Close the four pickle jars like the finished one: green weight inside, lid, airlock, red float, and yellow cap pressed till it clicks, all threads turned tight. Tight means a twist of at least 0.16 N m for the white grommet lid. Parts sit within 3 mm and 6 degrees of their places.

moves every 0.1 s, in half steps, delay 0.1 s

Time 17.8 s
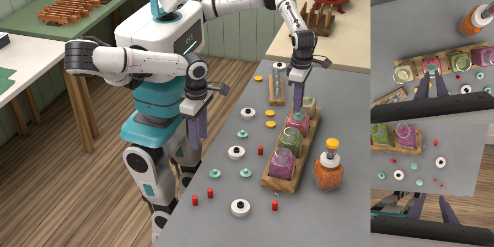C537 R498725519498600499454499411046e431632500 L583741580500600500454500411018e573664654

R577568530e606534476 L412514546e501490541
R576570529e602552472 L410520546e501494535
R576570529e598558479 L411524547e501498530
R576570529e596552496 L413526549e502500523
R574570527e591554502 L418528545e501502514
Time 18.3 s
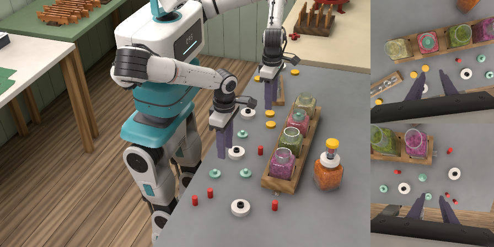C537 R518744528499600500454499411046e461640496 L560744592501600500454500411046e573661665

R564566524e575558502 L436528534
R551562518e554564496 L458526521
R530548508e529558491 L480516511
R511532499e509532492
R501516496501500496500e498508496
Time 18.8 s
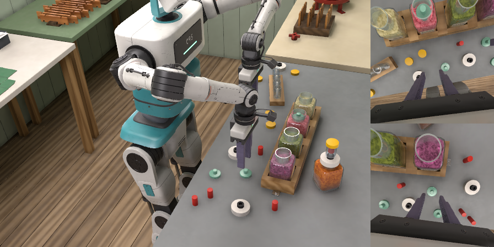C537 R532761534499600500454499411046e480656496 L545751600500600500454500411046e573662667

hold
hold
hold
hold
R500500500
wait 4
R497474500499500502500
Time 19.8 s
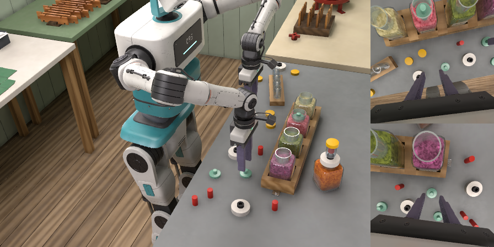C537 R533763534501600500454501411046e480657496 L545751600500600500454500411046e573662667

R493444499
R487422497
R476412495502500501500
R467412492e441470489
R458414490e435476489
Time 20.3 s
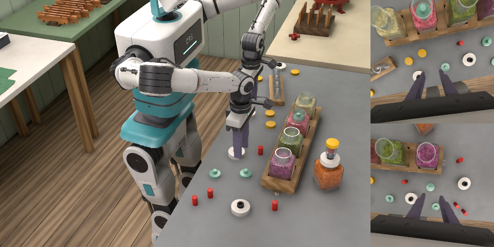C537 R529745533500600500454500411046e472649495 L545751600500600500454500411046e573662667

R450420488e430478489
R447426488e427482489
R451442489e440490493
R463460491e459496496
R481480494
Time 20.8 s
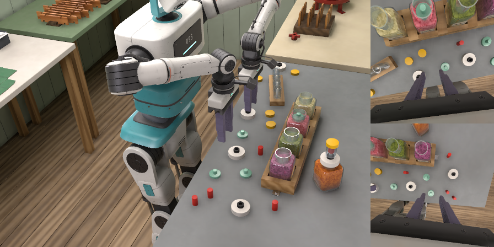C537 R516726530501600500454500411046e453644492 L545751600500600500454500411046e573662667

R494494498
R500500500
hold
hold
R500500497
R500498494500502500500
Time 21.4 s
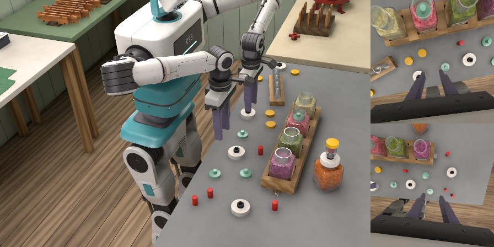C537 R514724529500600500454500411046e450644492 L545751600500600500454500411046e573662667

R498496487498506499500
R496496480498508499500
R493494475497508497500e477494502
R492492469497510497500e473490503
R490490465497514497500e469496502
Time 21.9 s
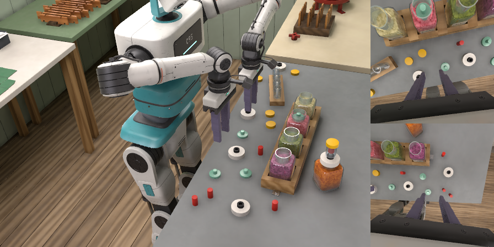C537 R513723524501600499449499414046e445644491 L545751600500600500454500411046e573662667

R487490460497516497500e463500500
R484488457498516496500e457502500
R480488456501518496500e453502502
R478490455501520496500e451506502
R478490455501522496500e451510502
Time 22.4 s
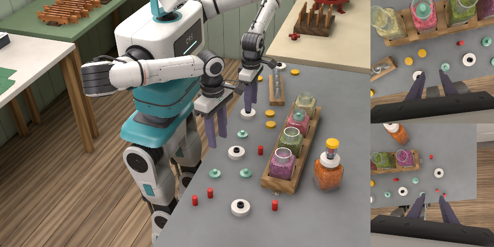C537 R509721514504600498437501422046e436644491 L545751600500600500454500411046e573662667

R477492456502522494500e449516501
R474496459504522493500e448520502
R473498464505522494500e449526501
R475502468508520494500e449532501
R478506473509518492500e453536502
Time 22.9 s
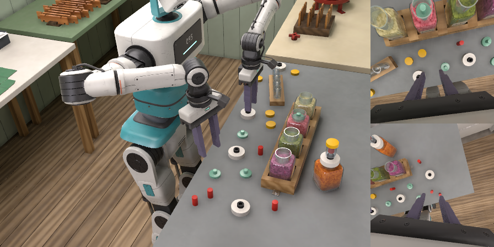C537 R503719503510599500423508437046e422650491 L545751600500600500454500411046e573662667

R480510480512518492500e457542500
R486514488515516492500e464548498
R493518496515512492500e471552496
R497520503515510492500e480556496
R505522512517506493500e487556494
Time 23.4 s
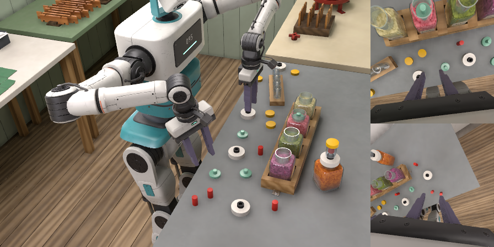C537 R499722498519597511416522451046e411663491 L545751600500600500454500411046e573662667

R513522519518502492500e499560492
R519522527518500492500e506562487
R528520535517496493500e519560487
R533518542515492495500e530558484
R536514547514490496500e537552485
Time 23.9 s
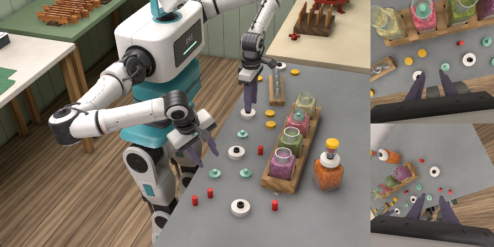C537 R503728504527593527417536457046e411679489 L545751600500600500454500411046e573662667

R539510550511486496500e546540484
R540506551508482497500e553532485
R541504554507482498500e557524486
R538502554503480500500e564514487
R533500553500478500500e563506489
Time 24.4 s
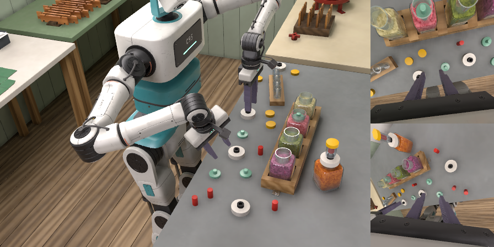C537 R513730518524589539425543450046e425690485 L545750600500600500454500411046e573662667

R532498552497478500500e562496490 L500500500
R529498546493480502500e565488493
R526496541490480502500e561482494
R519496536487480502500e562474498
R518496529486482504500e558472500
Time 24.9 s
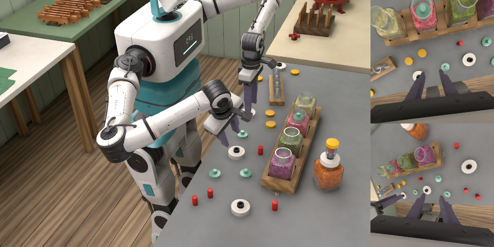C537 R522730531515591539436539434046e443689482 L545751600500600500454500411046e573662667

R514496523485484502500e551464502
R512498516483484504500e546460502
R509496511482486503500e542458507
R508496507482488503500e537456509
R504496501480490504500e536462510
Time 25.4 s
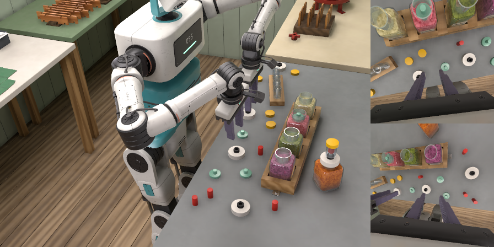C537 R525729537506596526446525420046e457679483 L545751600500600500454500411046e573662666

R505496497480492504500e529460509
R505498494483492504500e525460511
R504496493485494502500e518462510
R502494491486496501500e515470510
R502494491487496502500e513474509
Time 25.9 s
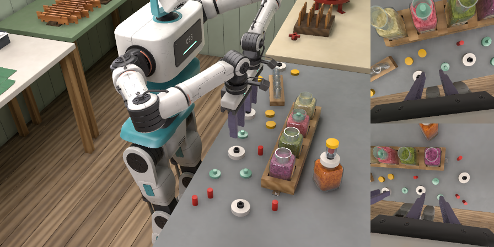C537 R527728536501600510452509413046e465668486 L545751600500600500454500411046e573662667

R501496493490496502500e509476508
R501496493492498501500
R500498494494500500500
R501500496497500500500
hold
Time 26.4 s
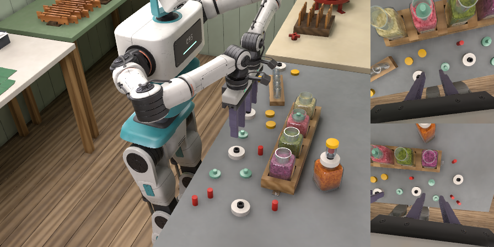C537 R527727534500600501454501411046e467663488 L545751600500600500454500411046e573662667

hold
hold
R503518500
R507540501
R513566501499500502500e516520500
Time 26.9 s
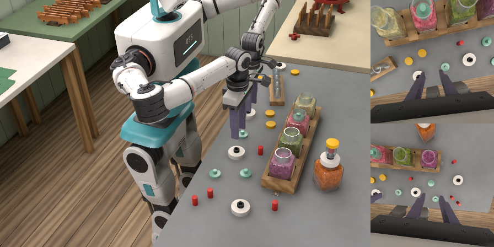C537 R528730534500600500454500411046e468663488 L545751600500600500454500411046e573662667

R517582499e520526501
R517592499e518534500
R517592499
R516584500
R513572501
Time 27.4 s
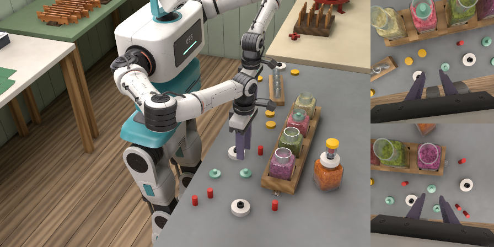C537 R532755534499600500454499411046e474674489 L545751600500600500454500411046e573662667

R506554500
R501536498
R500518500
hold
hold
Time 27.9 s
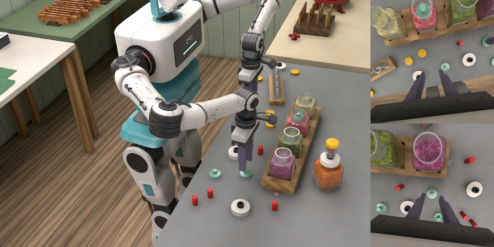C537 R533764534500600500454499411046e476678489 L545751600500600500454500411046e573662667

hold
R502510501
R502522501
R502530501
R501530498
R500524500
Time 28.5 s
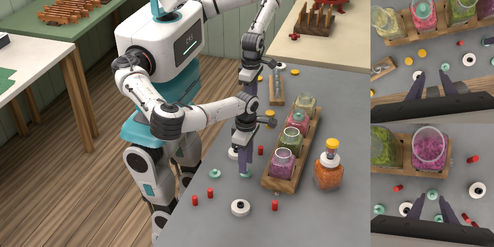C537 R533768534500600500454499411046e477680490 L545751600500600500454500411046e573662667

R500516500
hold
hold
R500500500500500500460
R500500500500500500460
R500500500500500500460
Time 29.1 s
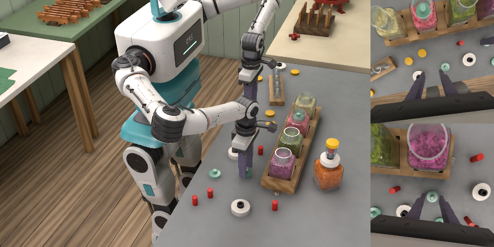C537 R533771534500600500454500411046e477682490 L545751600500600500454500411046e573662667

hold
R500500500500500500467
hold
R500496500
R500482500
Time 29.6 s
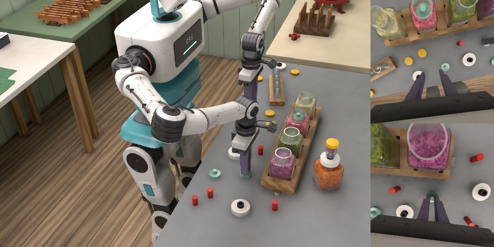C537 R533772534500600500454500411014e477682490 L545751600500600500454500411046e573662667

R500464500
R504442498e496468499
R511424496e497462500
R524414494e500458503
R538412490
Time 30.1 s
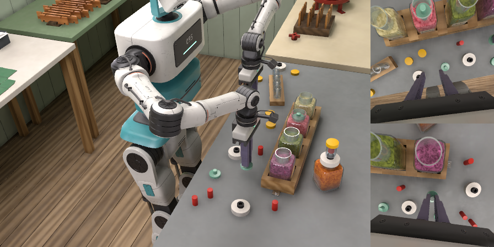C537 R534759534500600500454500411014e476676490 L545751600500600500454500411046e573662667

R553416485
R565426483
R577436479
R581448477
R574472479
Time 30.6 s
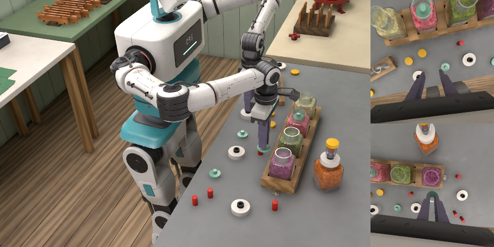C537 R550738529499600500454500411014e484667495 L545751600500600500454500411046e573662667

R561498484
R536520489
R512528495
R501520498
hold
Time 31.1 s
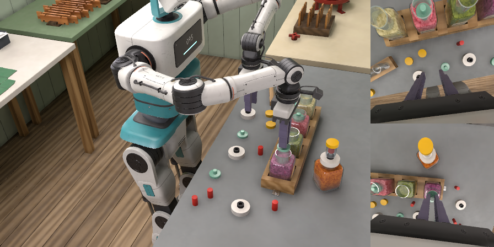C537 R563738526499600500454499411014e492669501 L545751600500600500454500411046e573662667

hold
hold
R498520499
R498540499
R500546500e501514498
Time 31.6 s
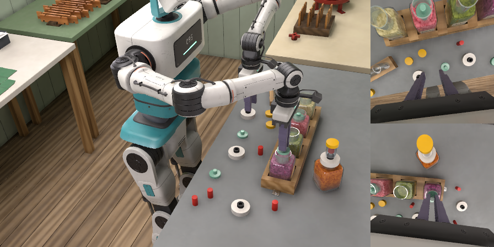C537 R563743526500600500454499411014e492671501 L545751600500600500454500411046e573662667

R500538500501500498500
R500520500
hold
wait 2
R502500501500500500510
R500500500500500500504
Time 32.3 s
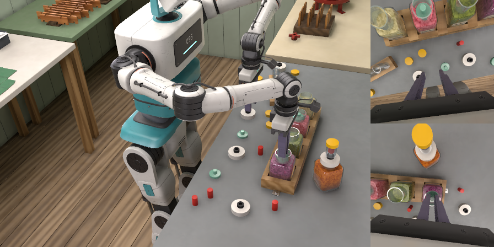C537 R563748526500600500454500411014e492673500 L545751600500600500454500411046e573662667

R500500500
hold
L495504493
L486510483
L477518469
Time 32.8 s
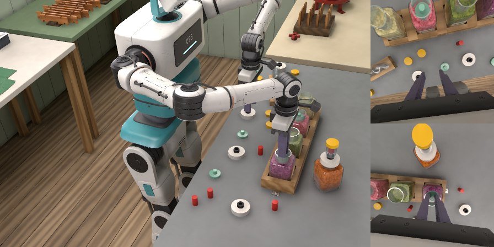C537 R563748526500600500454500411018e492673500 L544751599500600500454500411046e573662666

L467526453
R500486500 L464532450
R500460500 L470538458
R483452501 L481540473
R452470501 L492536491
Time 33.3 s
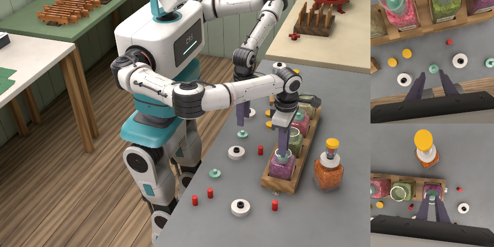C537 R562743526500600500454500411018e492671500 L536760588500600500454500411046e573667650

R422492501500500500528 L498524499
R406506501 L500510500
R401514501
R400518503500500503500
R400518503e427502471 L500500500
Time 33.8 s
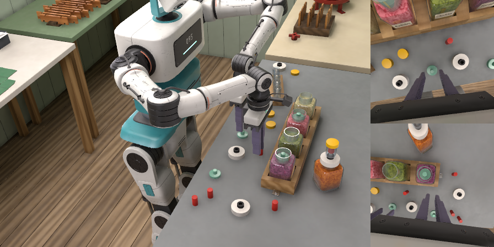C537 R540742526501600500454500411024e476669490 L536764587500600500454500411046e573670648

R400520503e420502473
R401522501
R404524501
R418524503
R442524503
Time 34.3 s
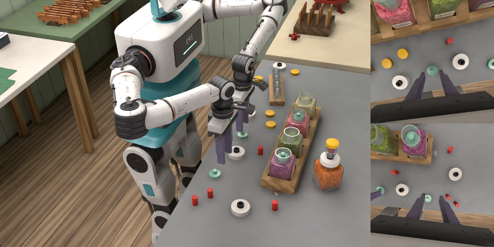C537 R513748526501600500454500411046e454672483 L536764587500600500454500411046e573670648

R467520501
R487510499
hold
hold
hold
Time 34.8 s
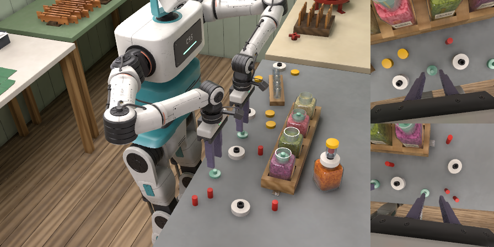C537 R507751527500600500454500411046e447674482 L536764587500600500454500411046e573670648

L500510500
L500522500e500506494
L500530500e499510492
L501532498
L502526501
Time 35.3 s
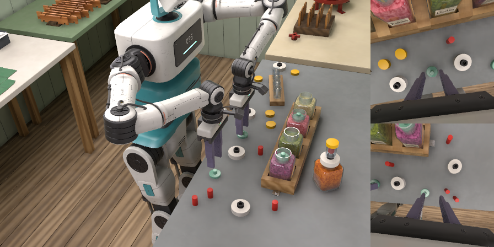C537 R507751526500600500454500411046e447674482 L536769587500600500454500411046e572672647

L502516501
L500506500
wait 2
L500500500500500500460
L500500500500500500460
L500500500500500500460
hold
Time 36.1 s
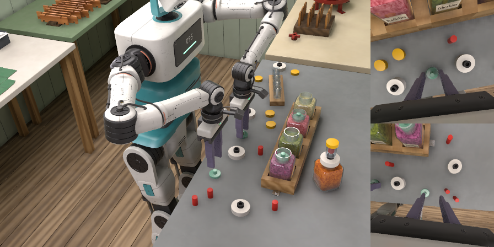C537 R507751527500600500454500411046e447674482 L536772587500600500454500411046e573674646

hold
L500500500500500500469
hold
hold
L500496500
L500482500
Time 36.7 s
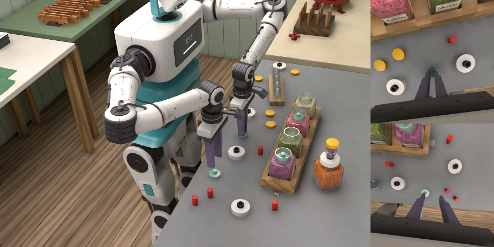C537 R507751526500600500454500411046e447674482 L536772587500600500454500411014e573674646

L503464500
L522450506
L542444513
L562442517
L577446522
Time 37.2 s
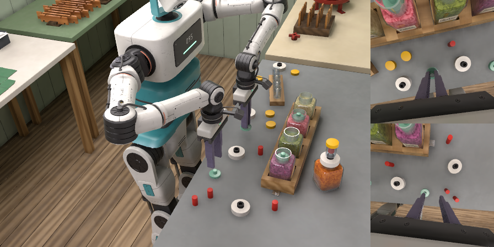C537 R507751526500600500454500411046e447674482 L542760589500600500454500411014e574667655

L585450524e501474559
L587454525
L588456526
L590458525
L591460523
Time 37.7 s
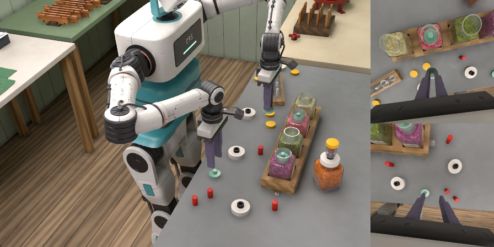C537 R507751526500600500454500411046e447674482 L563748595499600500454499411014e574663668

L588460524
L590462525
L588464526e495490515
L582474524
L569486518
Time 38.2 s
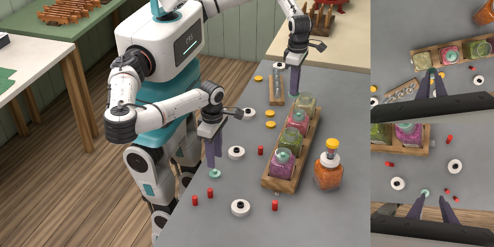C537 R507751527500600500454500411046e447674482 L590737603499600500454499411014e573662676

L540506511
L513522503
L500518500
hold
L500500500
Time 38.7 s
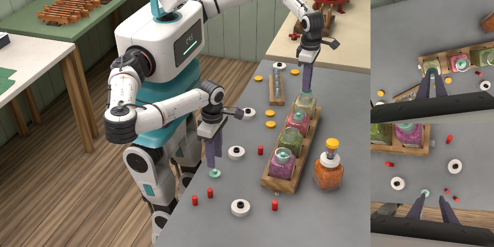C537 R507751526500600500454500411046e447674482 L597739605500600500454500411014e573664676

hold
L500504500
L500520500
L501538498
L501544498
L500536500
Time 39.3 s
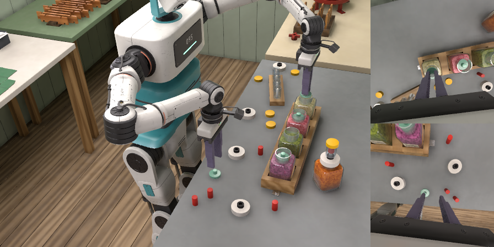C537 R507751526500600500454500411046e447674482 L597743605500600500454500411014e574666675

L500520500
hold
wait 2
L500500500500500500510
L500500500500500500504
R499506510
